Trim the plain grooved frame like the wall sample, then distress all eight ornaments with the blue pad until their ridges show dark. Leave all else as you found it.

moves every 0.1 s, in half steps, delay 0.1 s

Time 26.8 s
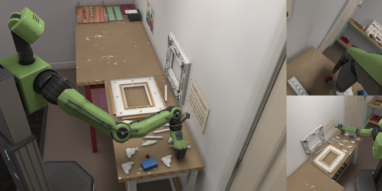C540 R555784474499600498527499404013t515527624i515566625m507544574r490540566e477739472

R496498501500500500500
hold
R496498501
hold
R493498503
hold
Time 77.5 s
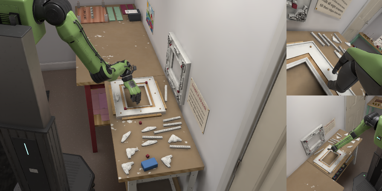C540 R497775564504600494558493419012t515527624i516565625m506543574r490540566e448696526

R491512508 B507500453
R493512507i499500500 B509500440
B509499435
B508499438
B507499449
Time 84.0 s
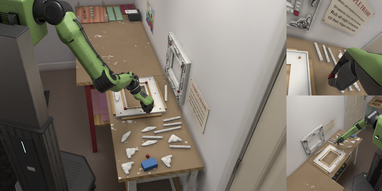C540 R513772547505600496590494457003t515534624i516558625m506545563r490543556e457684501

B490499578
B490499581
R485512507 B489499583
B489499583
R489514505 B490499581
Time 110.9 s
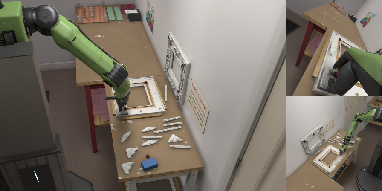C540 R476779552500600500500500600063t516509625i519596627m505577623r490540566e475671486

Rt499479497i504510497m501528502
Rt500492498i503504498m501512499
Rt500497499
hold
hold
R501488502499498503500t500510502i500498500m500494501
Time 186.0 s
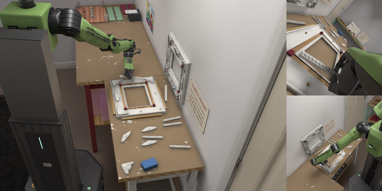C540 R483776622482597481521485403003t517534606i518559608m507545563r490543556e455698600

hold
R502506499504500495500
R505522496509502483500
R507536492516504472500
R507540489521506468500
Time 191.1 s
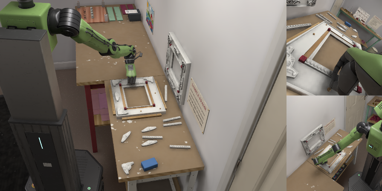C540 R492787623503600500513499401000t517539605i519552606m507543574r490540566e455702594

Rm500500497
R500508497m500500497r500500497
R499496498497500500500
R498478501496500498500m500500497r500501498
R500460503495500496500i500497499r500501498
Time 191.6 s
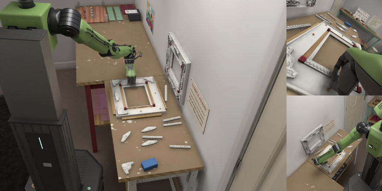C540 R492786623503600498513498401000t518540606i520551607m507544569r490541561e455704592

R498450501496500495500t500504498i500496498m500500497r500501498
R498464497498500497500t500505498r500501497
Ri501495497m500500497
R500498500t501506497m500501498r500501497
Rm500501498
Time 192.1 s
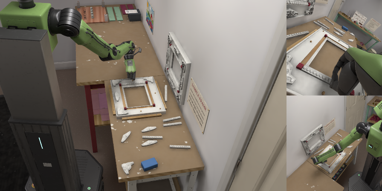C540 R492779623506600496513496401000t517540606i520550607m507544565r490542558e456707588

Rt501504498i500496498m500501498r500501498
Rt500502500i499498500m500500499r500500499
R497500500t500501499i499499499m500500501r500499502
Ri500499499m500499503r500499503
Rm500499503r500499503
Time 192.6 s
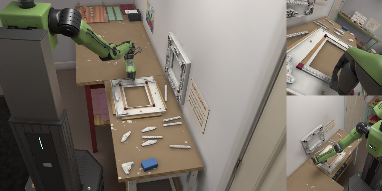C540 R491779623506600496513496401000t517539606i519551607m507544565r490542558e456707588

Rm500500503
Rr500500501
Rr500500501
Rt501501500i500500501m500500501
Rt501493508i498512512m499496509
Rt500475518i498531519m498510538r500499502
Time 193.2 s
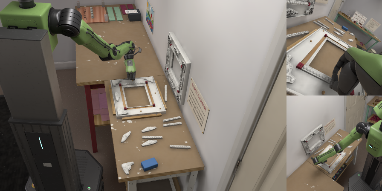C540 R491779623506600496513496401000t518538607i519553610m507543569r490542560e456707588

Rt499457517i501545516m497535553r500499504
Rt497457509i503540506m498557546r500499505
Rt499471501i506526498m501554522r500499504
Rt498486498i505512497
Rm502515500r500500501
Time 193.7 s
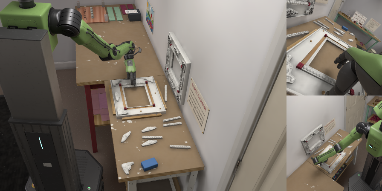C540 R491779623506600496513496401096t516489623i523605625m505601626r490540566e456707588

Ri501501500
R500498500t500503501i500494501m501496500
R498490501498500501500t500511501i500485501m500489499
R500478503495502504500i500488501m500489500
R495466516494504505500t500512500i500493499m500488500
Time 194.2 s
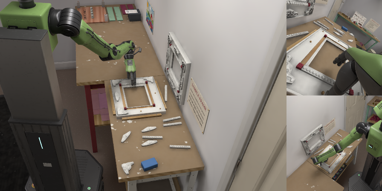C540 R491776623504600494512494401081t515498624i524592626m506595625r490540566e456706589

R485460529493506508500t500511500i500493499m500488500
R457470536491508512500t500513500i500490500m500488500
R430484534487510515500t500507500i500490500m500495500
R414496529488508514500t500505500i500496500m500495500
R413506522489506509500t500501500i500501500m500499500
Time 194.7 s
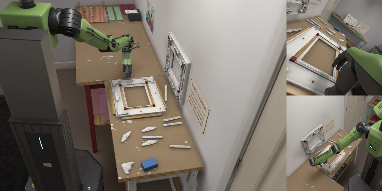C540 R479771631494599487506487401058t515510624i524582626m506583625r490540566e451697602

R428516505492504503500t500505500i500499500m500496500r500500499
R450522491494502502500t500502500i500498500m500498500r500500501
R475518487496500501500t500502500i500498500r500500501
R492508493t500507500i500496500m500496500r500500499
Rt500501500i500499500m500501500r500500499
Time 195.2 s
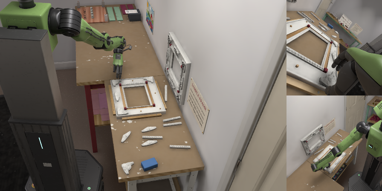C540 R467774630492598482505482402051t515514624i524581626m506580625r490540566e446698604

Rt500499500m500501500
Rt500497500r500500501
hold
hold
R501500502
hold
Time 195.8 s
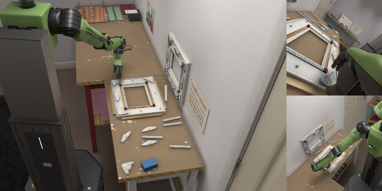C540 R467774630491598482505482402051t515514624i524580626m506580625r490540566e446698605

hold
hold
B500500498
B499500493
B498500485
B497500476
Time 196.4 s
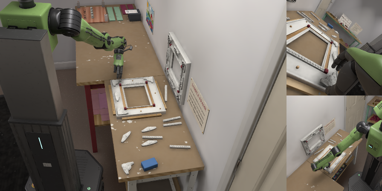C540 R469774628491598482503482402051t515514624i524580626m506580625r490540566e447698603

R500500497 B497500467
R502500499 B496500459
R501500499 B495500452
B494500445
B493501438
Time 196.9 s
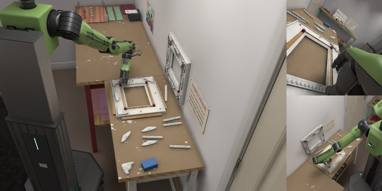C540 R483774611489598484488482402051t515514624i524580626m506580625r490540566e457698589

R501500499 B492501432
B492501428
B492501424
B491502419
B490502416
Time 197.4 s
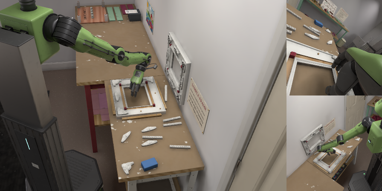C540 R501774576484598487463482409051t515514624i524580626m506580625r490540566e470698563

R495500497 B490502414
B490502414
B490502413
B490502414
B491502415
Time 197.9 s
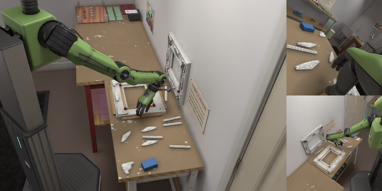C540 R508775529481598493437483425051t515514624i524580626m506580625r490540566e472700527

B491502418
B492502421
B492502424
B493502428
B493502433
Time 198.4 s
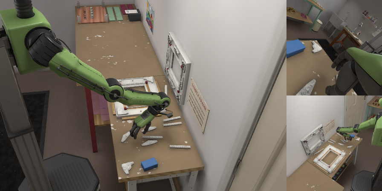C540 R501775487480598499417482447051t515514624i524580626m506580625r490540566e465701497

B494502439
R494496499 B494502445
B495502452
B496502460
B496502468
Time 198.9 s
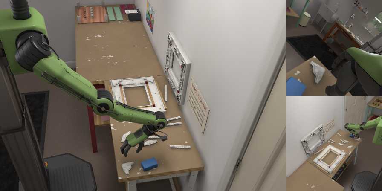C540 R494776466480598501409481462052t515514624i524580626m506580625r490540566e458700477

R478488484 B497501477
B498501485
R474494482 B500501492
hold
hold
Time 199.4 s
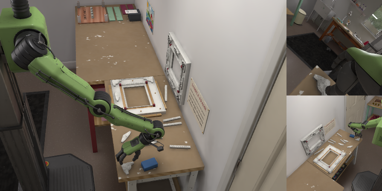C540 R491776458480598503408482466052t515514624i524580626m506580625r490540566e457697471

R474486510
hold
hold
hold
hold
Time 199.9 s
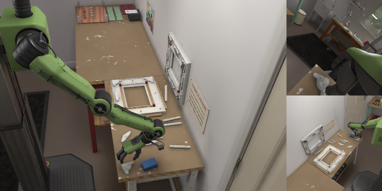C540 R491776458480598503408482466052t515514624i524580626m506580625r490540566e457698471

hold
hold
hold
R467518487498496490500 B500500500
R460542479495494482500
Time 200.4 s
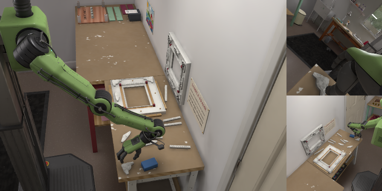C540 R491777457482598502408484465052t515514624i524580626m506580625r490540566e455700471

R459534483497496486500
R471506492
hold
hold
R480502497497498486500
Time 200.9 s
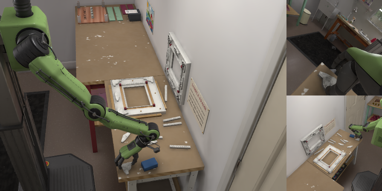C540 R489783455488599500408488464052t515514624i524580626m506580625r490540566e450704469

R481512494495498476500
R476514494497498480500
R480506493
R483504494
R483502494t500505500i500496500m500496500
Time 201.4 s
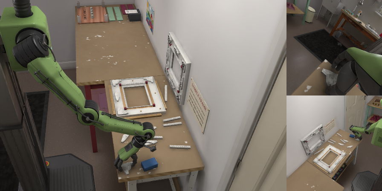C540 R489788455499600497407498462052t515514624i524580626m506580625r490540566e444710468

R481496494502500499500i500495500m500495500
R480492493t500505500i500495500m500495500
Rt500504500i500494500m500495500
Rt500504500i500494500m500495500
Rt500499500i500494500m500495500
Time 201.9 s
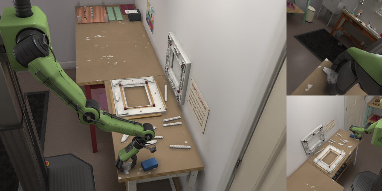C540 R489789455500600497407499462040t515518625i524573626m506574626r490540566e444710469

Rt500504499i500498499m500499499
Rt501512498i500496499m500497499r500500497
Rt502520496i499495498m500495498
Ri499493499m500493498r500500497
Rt502518496i499491498m500491497r500500497
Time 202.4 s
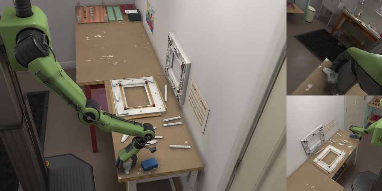C540 R489789455499600497407499462037t515521624i524572625m506574625r490540563e444710469

Ri499490498r500500497
Rt501517497
Rr500500497
R481488494503500501500
R481478494505500507500
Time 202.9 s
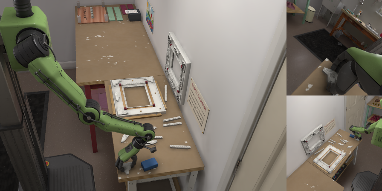C540 R489788456498600498408498462037t515520624i524571625m507573625r490540559e444709469

R483464494507498512500i499491498r500501498
R497450486510492509500
R516442479513486501500
R528442468514480491500m499492498r500501499
R528450461510476481500
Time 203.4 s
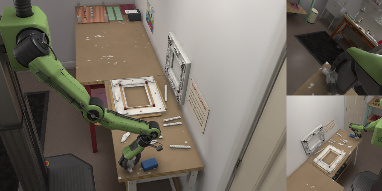C540 R496779453495600505412498453037t515520624i524571625m506573625r490541557e450705467

R516462462507478480500
R501472470505482485500r500501499
R490480478503488492500
hold
hold
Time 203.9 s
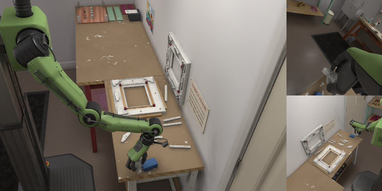C540 R502774448504600508420508441037t515520624i524571625m506573625r490543556e446707462

hold
B500500503
B500500510
B500500522
R479492495 B501500535
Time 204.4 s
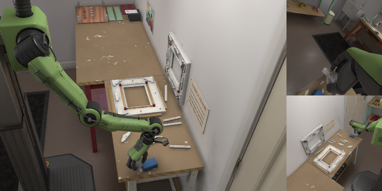C540 R504774451504600509421508439037t515520624i524571625m506573625r490543556e448707464

B501500546
B501500556
B500500564
R479492497 B501500571
B501500577
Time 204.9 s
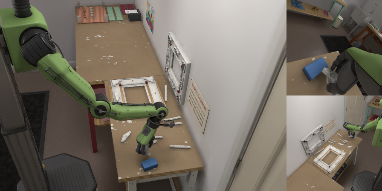C540 R514774479502599510435509424037t515520624i524571625m506573625r490543556e456707482

R489496509 B501500581
B501500583
B501500583
B501500581
R504502515 B501500577
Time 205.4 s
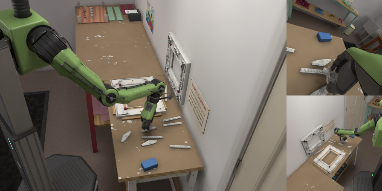C540 R516773524499599510460509409037t515520624i524571625m506573625r490543556e460709509

B501500572
B500501566
B500501557
B499501550
B499500541
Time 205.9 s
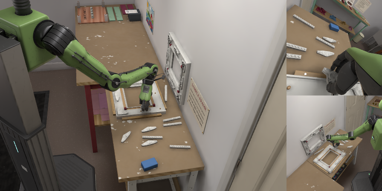C540 R512773556496599510480509402037t515520624i524571625m506573625r490543556e460709531

R497502512 B499500529
R497502518 B499500515
hold
R502504514
hold
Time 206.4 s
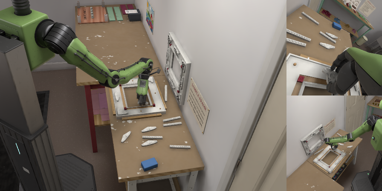C540 R509773563496599510486509401037t515520624i524571625m506573625r490543556e458709535

hold
hold
hold
hold
hold
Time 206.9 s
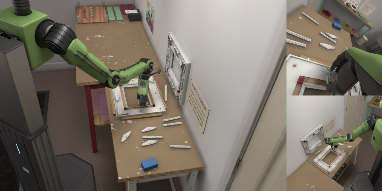C540 R509773563496599510485509401037t515520624i524571625m506573625r490543556e459709535

R518504513499494502500
R536502508503488504500
R535496505505478503500
R521494503507468499500
R506494496505464498500
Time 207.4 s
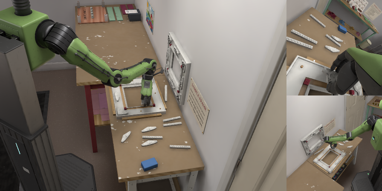C540 R514772561492599513499513401037t515520624i524571625m506573625r490543556e461709532

R499494497504464500500
R497498501501464503500
R499502506501462503500
R503506512502462501500
R506506516504464497500
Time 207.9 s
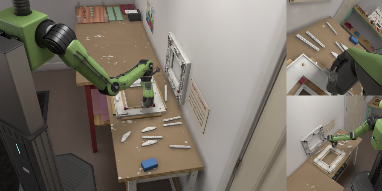C540 R514770556486598513531517407037t515520624i524571625m506573625r490543556e459713521

R511506518504464497500
R514508522504464495500
R516508527504464495500
R517508530503464495500
R519510531503464495500
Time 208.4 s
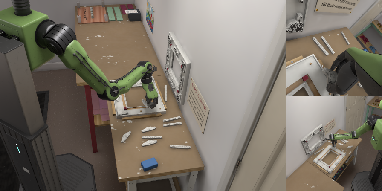C540 R519769556484598513560520422037t515520624i524571625m506573625r490543556e459713515

R517512530501464494500
R516510532502464492500
R516510532502464492500
R515512534499464493500
R514514535499464493500
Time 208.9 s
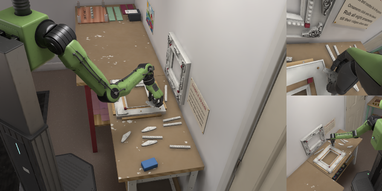C540 R526770557485598509584517449037t515520624i524571625m506573625r490543556e460713510

R514514537499466493500
R514514535498466490500
R514514537498464490500
R512514536496464489500
R511514538496466489500
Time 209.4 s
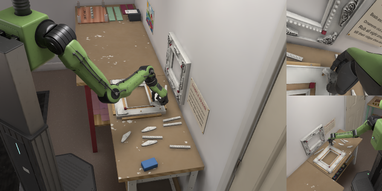C540 R532770560489599505596512475037t515520624i524571625m506573625r490543556e461712509

R509516537496466489500
R508520539496466489500
R508522539494466489500
R504524535494472489500
R498524528495478491500
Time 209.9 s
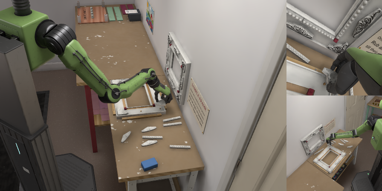C540 R538772564497600499600503507037t515520624i524571625m506573625r490543556e461712509

R492522523496488494500
hold
hold
hold
R472542527505500498500
R461568528512498499500
